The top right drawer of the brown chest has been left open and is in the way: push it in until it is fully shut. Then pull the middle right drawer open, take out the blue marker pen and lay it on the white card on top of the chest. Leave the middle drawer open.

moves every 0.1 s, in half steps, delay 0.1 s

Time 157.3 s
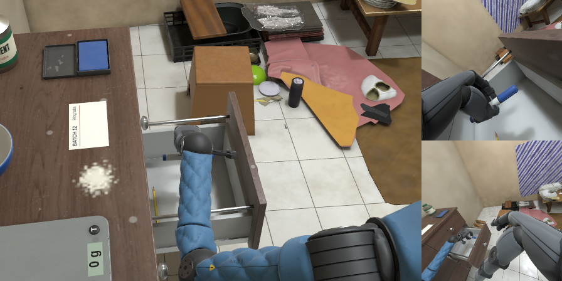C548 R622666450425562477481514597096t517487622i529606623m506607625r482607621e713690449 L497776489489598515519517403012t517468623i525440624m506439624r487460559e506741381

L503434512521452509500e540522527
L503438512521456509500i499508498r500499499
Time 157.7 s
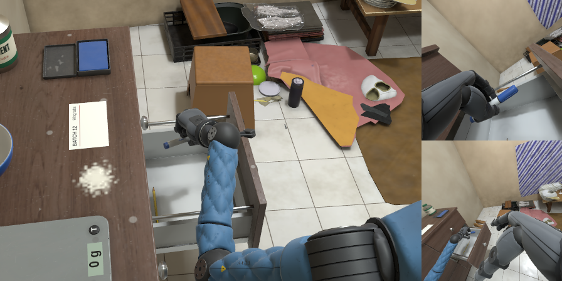C548 R622666450425562477481514597096t517487622i529606623m506607625r482607621e713690450 L496762492475594525549534420012t517468624i525440624m506439624r487459557e514745385

L504472504508480504500
L502484502504490504500
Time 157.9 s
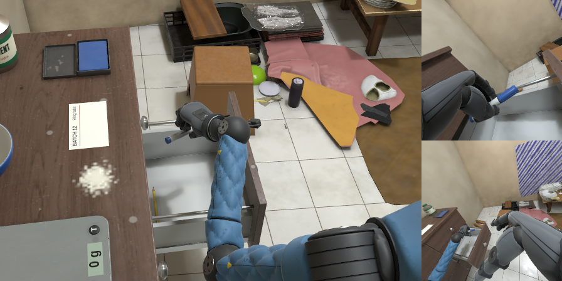C548 R622665450425562477481514597096t517487622i529606624m506607625r482607621e713690450 L496758493471592527558539428012t517468624i525440625m506439624r487458557e518746388

hold
hold
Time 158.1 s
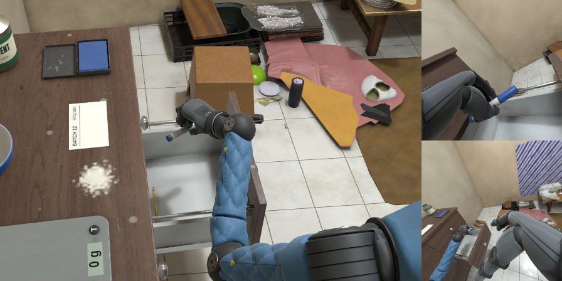C548 R622666450425562477481514597096t517487622i529606624m506607625r482607621e713690450 L497756494468591527560541432012t517468624i525440625m506439624r487458556e520746389

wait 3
L500498498
hold
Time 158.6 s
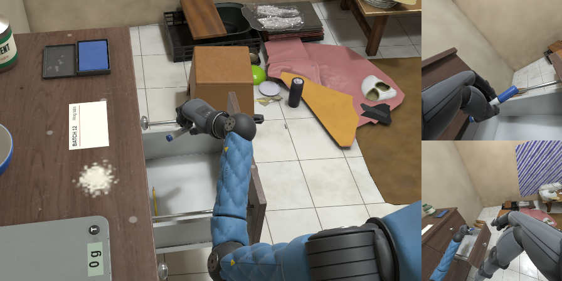C548 R622666450425562477482514597096t517487622i529606623m506607625r482607621e713690450 L497756494468591527560541432012t517468624i525440625m506439624r487458556e520747389

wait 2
R500494496 L502492498
R502482494e504490492 L502480498e518490505
